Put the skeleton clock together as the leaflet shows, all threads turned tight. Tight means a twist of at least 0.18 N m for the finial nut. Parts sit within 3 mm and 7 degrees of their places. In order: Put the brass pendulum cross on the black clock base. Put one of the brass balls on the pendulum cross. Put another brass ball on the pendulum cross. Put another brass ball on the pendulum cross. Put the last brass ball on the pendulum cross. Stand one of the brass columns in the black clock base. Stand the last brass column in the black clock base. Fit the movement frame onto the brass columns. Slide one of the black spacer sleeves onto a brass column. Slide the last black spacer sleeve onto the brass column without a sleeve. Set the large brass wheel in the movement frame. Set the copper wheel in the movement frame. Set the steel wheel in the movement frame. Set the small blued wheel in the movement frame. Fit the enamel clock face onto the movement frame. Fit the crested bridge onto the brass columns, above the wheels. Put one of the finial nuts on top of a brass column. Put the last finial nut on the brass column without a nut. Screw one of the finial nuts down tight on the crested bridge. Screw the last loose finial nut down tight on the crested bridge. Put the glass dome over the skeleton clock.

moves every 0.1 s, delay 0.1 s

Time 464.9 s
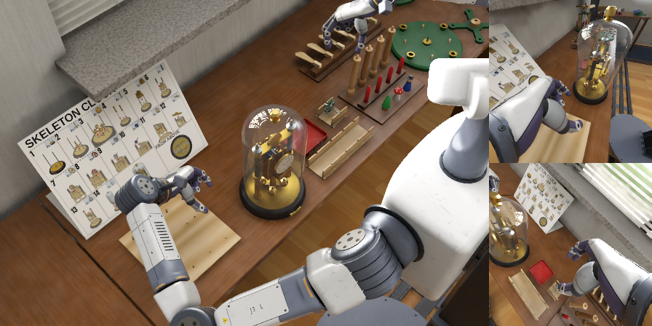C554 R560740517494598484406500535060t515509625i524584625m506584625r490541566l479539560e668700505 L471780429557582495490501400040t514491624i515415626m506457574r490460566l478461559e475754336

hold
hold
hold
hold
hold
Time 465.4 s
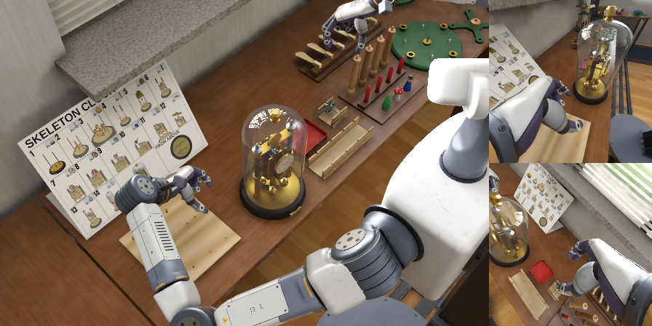C554 R560740517494598484406500535060t515509625i524584625m506584625r490541566l479539560e668700505 L471780429557582495490501400040t514491624i515415626m506457574r490460566l478461559e475754336

done
